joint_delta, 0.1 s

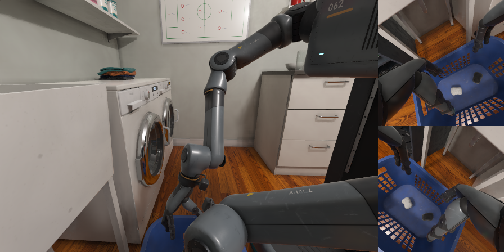R joints 62 24 -118 68 48 -29 103, 531 -53 436, -33 17 -93, 93 -7 -35, 93, tips 17 -9 123, 28 100 126, 6 102 124, -17 101 121. L joints 43 28 -80 62 50 -38 49, 558 107 440, -35 -8 -93, -93 17 33, 92, tips 17 9 123, 28 -97 126, 6 -102 124, -18 -102 121. Torso joints 495. Base. Camera 601 313 884, -20 -93 -31, -98 22 -2

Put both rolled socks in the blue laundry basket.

R495492498486503506497501t500499500i500502500m500500501r500500500 L499492498485504506494501t500500500i501496498m500500500r500500500 T524 B500500500
